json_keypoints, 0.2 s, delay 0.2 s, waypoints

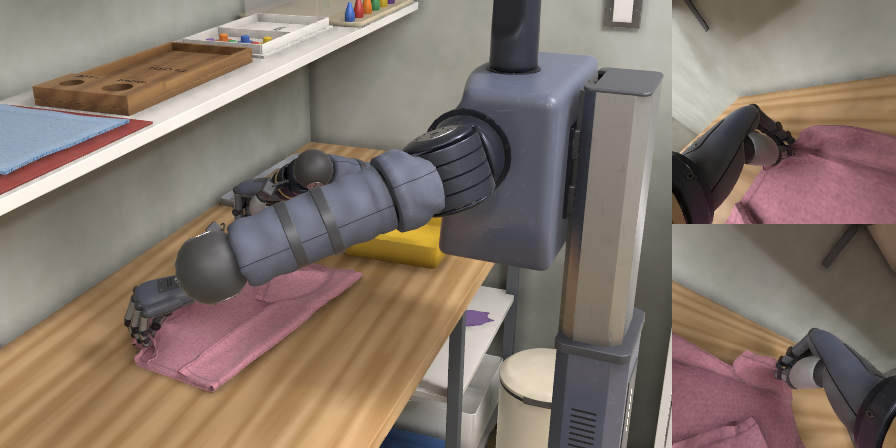R 597 -89 108, 34 -1 -94, 93 -18 33, 0, tips 15 40 125, 21 53 126, 4 49 125, -12 47 121, -27 49 109. L 601 226 40, 37 -2 -93, -72 -64 -28, 0, tips 17 -39 126, 24 -53 126, 5 -53 126, -13 -47 122, -28 -49 109. Base. Camera -294 1288 798, 41 -83 -39, -90 -44 -2
{"right": {"points": [556.4, -88.0, 220.8, 587.6, -87.6, 104.5, 606.1, -91.1, 111.2], "thumb": [15.1, 40.4, 125.4], "index": [21.5, 52.8, 126.4], "middle": [3.5, 48.6, 124.8], "ring": [-12.4, 47.1, 121.2], "little": [-27.1, 48.9, 109.3]}, "left": {"points": [556.2, 227.9, 151.8, 593.6, 219.7, 37.6, 607.9, 232.5, 43.1], "thumb": [17.0, -38.7, 125.7], "index": [24.4, -52.9, 126.5], "middle": [4.5, -52.9, 125.8], "ring": [-12.8, -47.5, 121.8], "little": [-28.0, -48.6, 109.3]}, "base": [0.0, 0.0, 0.000]}

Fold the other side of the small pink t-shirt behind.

{"right": {"points": [549.3, -87.0, 220.8, 580.5, -86.6, 104.5, 599.1, -90.2, 111.1], "thumb": [21.0, 81.9, 101.9], "index": [18.5, 26.4, 114.1], "middle": [5.1, 38.9, 119.6], "ring": [-12.4, 47.3, 121.6], "little": [-27.0, 48.8, 109.3]}, "left": {"points": [556.3, 227.8, 151.5, 593.7, 219.6, 37.3, 608.0, 232.4, 42.9], "thumb": [17.5, -64.4, 115.0], "index": [20.1, -37.7, 120.3], "middle": [4.8, -46.2, 122.6], "ring": [-12.8, -47.3, 121.7], "little": [-27.9, -48.6, 109.3]}, "base": [-0.4, 0.0, 0.000]}
